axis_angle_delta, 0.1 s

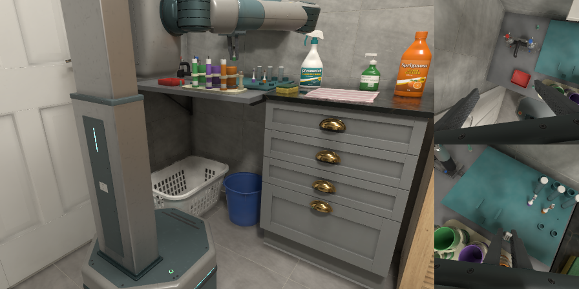R 563 -74 1024, 40 17 -90, 38 -92 0, 17. L 497 262 1335, 7 31 -95, 42 -87 -25, 128. Base. Camera -654 -836 1093, 76 55 -35, 58 -81 -1

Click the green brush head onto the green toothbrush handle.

right position: -5.3 5.0 2.7; rotation: -0.18 0.94 -0.28 0.6; gripper: 0.0
left position: 0.0 0.0 0.0; rotation: -0.90 -0.43 0.01 0.1
